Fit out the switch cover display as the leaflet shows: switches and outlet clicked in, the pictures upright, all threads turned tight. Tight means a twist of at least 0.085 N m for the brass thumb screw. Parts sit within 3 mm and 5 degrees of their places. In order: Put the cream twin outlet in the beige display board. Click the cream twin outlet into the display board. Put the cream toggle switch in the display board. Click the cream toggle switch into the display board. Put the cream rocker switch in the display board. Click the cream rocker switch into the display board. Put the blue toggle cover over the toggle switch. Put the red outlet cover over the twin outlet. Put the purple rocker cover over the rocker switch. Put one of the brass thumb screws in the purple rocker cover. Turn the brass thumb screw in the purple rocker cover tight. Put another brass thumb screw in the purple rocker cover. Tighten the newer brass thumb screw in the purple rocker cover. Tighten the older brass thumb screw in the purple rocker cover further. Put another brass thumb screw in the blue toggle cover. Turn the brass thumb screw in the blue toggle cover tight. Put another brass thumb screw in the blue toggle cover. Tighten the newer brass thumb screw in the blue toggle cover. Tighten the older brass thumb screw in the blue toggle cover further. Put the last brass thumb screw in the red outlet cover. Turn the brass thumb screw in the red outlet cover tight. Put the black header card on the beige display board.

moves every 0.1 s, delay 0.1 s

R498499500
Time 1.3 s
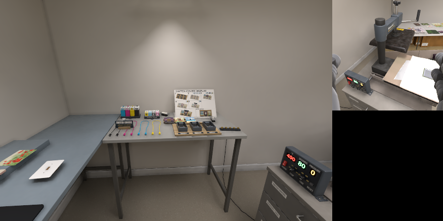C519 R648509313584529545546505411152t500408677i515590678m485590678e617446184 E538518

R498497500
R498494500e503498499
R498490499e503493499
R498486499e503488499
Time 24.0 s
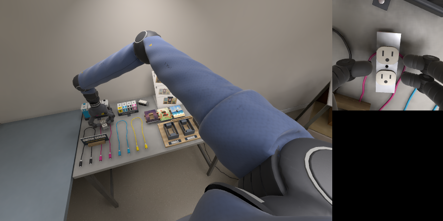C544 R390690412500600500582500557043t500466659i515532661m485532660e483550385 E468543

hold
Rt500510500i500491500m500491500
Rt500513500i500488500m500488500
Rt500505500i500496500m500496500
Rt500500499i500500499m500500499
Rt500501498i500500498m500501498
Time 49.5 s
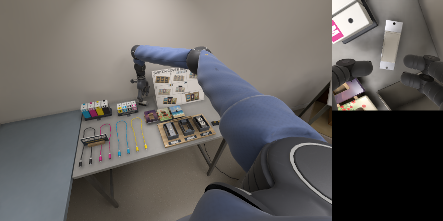C544 R454676469499600501526499596043t500466658i515532660m485532660e536569399 E468543

R499508501500505500500e485502499
hold
R500498498
hold
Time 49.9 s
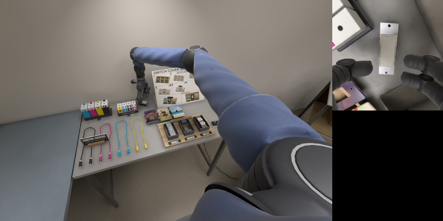C544 R453679470500600500533500595043t500466658i515532660m485532660e531568399 E468543

hold
hold
R499507498
R500515498
R500518498499500499500
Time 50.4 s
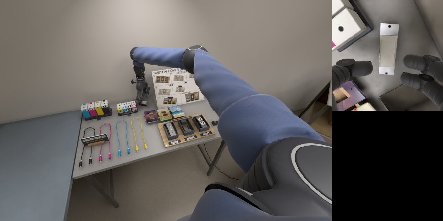C544 R453680471500600500532500595043t500466658i515532660m485532660e531568399 E468543

R500515499
R499512499
R500510498
R501506497
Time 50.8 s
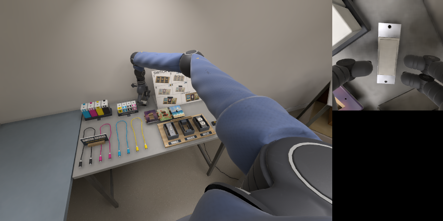C544 R453688471501600499532501595043t500466658i515532660m485532660e528573398 E468543

hold
hold
hold
hold
Rt500505500i500496500m500496500
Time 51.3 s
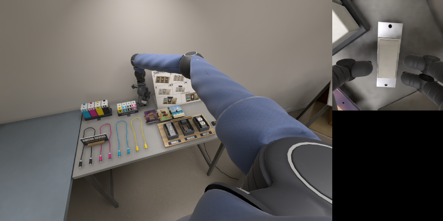C544 R453690470501600499532500595043t500466658i515532660m485532660e528574398 E468543

Rt500513500i500488500m500489500
Rm500489500
Rt500500499i500501500m500501500
Rt500500498i500501499m500500499
Rt500503497i500499498m500498498
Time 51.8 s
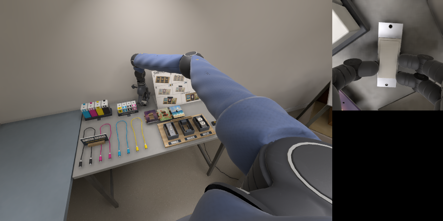C544 R453690470501600499532500595027t500475659i515525660m485525660e528574398 E468543

Rt500505498i500496498
Rt500504499i500495499m500496499
Rt500505499m500495499
Rt500505498i500495499
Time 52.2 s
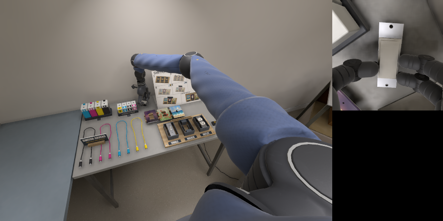C544 R453690470501600499532500595027t500475657i515525659m485525659e528574398 E468543

Rt500506498m500494499
R500497498t500507497i500495498m500494498
R501488497501499500500
R503479494502496501500i500494498
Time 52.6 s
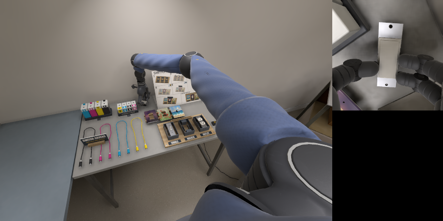C544 R453689470501600499532500595026t500475658i515524659m485524660e528574398 E468543

R509478489504489501500m500494498
R514482484505483501500e537487503
R519482479507476501500
R523481474509470501500
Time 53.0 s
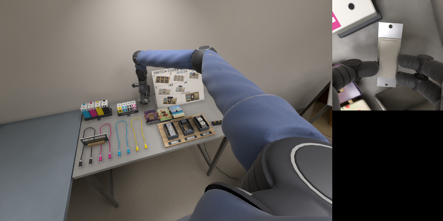C544 R457681466499600506513494599026t500475658i515524660m485524660e542568399 E468543

R527481471510467500500
R529482470510467499500e556486494
R532484470509469497500e551484492
R536486470507471496500
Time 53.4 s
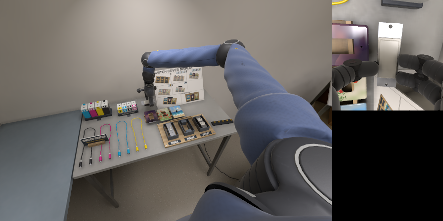C544 R469675454494598520465479591026t500475658i515524660m485524660e568562398 E468543

R540489470506473495500
R544490471505475494500
R548493471503477493500e547493484
R549495472501480493500e545494482
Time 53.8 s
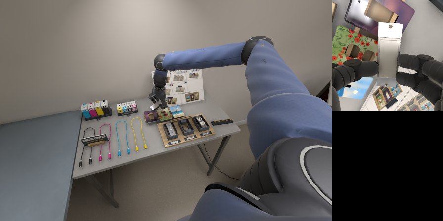C544 R487670442492596526431476568026t500475658i515524660m485524660e591556392 E468543

R550497472499482493500e543496481
R550498472498482492500
R549498471498480492500
R546499470496478492500
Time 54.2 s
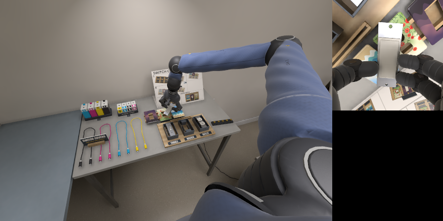C544 R508670430495597524412484545026t500475658i515524660m485524660e610554384 E468543

R542499469494476492500
R535498469493473492500e525497483
R526498470491471493500
R517498472490470494500
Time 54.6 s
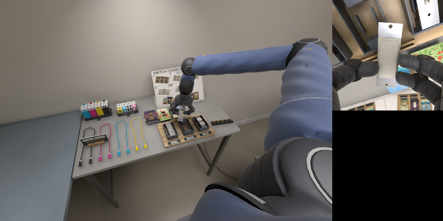C544 R524670418497599516401495514026t500475658i515524660m485524660e624554375 E468543

R512500477490475496500
R507502483492481497500
R505509489495488498500
R503514493497493499500
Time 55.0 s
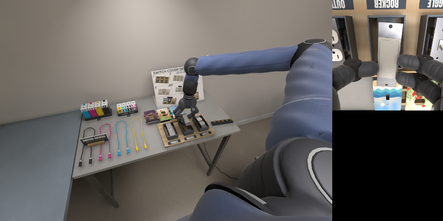C544 R530671408500600502403501474026t500475658i515524660m485524660e628554373 E468543

R501510496498496500500
R500502498499499500500
R499498498
hold
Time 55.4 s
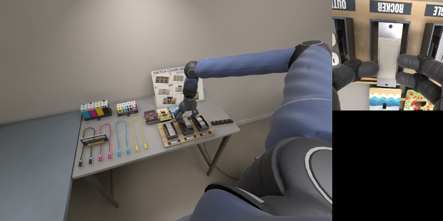C544 R531675406500600500405500470026t500475658i515524660m485524660e627555373 E468543

Rt500508496i500495499
hold
R500502499
R500508500
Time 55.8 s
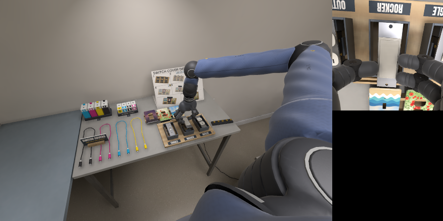C544 R531675406500600500405500470026t500475658i515524660m485524660e627555373 E468543

R500513500e498502502
R500514499
R500512499
R500509498
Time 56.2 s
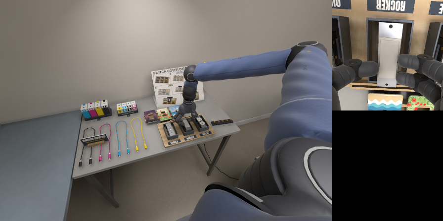C544 R531681407500600499405500470026t500475658i515524660m485524660e626556374 E468543

R500505498t500504498i500497499m500497499
Rt500499500i500499500m500499500
Rt500498500i500502500m500502500
Rt500497500i500503500m500503500
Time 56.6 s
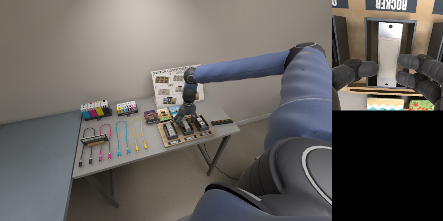C544 R531684407500600500405500470027t500475659i515524660m485524660e625557375 E468543

Rt500496500i500505500m500505500
Rt500496500i500503500m500503500
hold
hold
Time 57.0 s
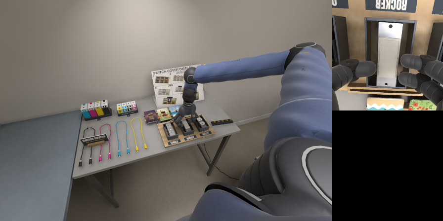C544 R531684407500600500405500470035t500471658i515528660m485528660e625557375 E468543

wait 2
R500495496
R501493493501499500500
R501492491
R501492492
